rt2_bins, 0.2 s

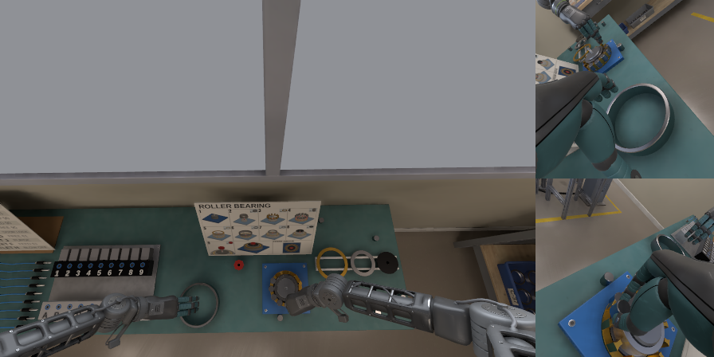R 110 -102 73, 1 0 -100, -38 92 0, 8, tips 15 31 124, 16 62 125, 7 45 63, -10 43 56. L 98 321 98, 0 0 -100, -2 100 0, 96, tips 15 30 113, 21 -123 113, 4 -123 114, -13 -124 111. Base. Head 0 69. Camera 216 0 1030, 36 0 -93, 0 -100 0

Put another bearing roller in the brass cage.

0 128 128 125 128 128 128 255 128 128 128 128 128 128 128 128 128 128 128 128 128 128 128 128 128 128 0 128 128 128 128 128 128 128 128 128 128 128 128 128 128 128 128 128
